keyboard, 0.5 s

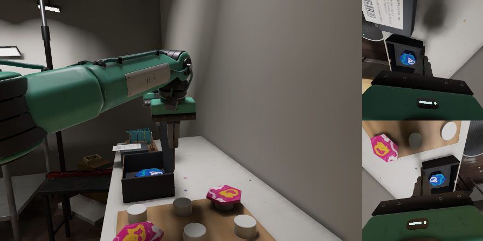R -27 168 611, -4 98 22, -99 0 -17, 2. L -90 166 902, 6 98 -20, 96 0 27, 2. Base. Camera 345, -1 17 99, 100 3 0

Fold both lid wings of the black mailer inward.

R> a16 e20 x2 L> a13 s7 q20 x2
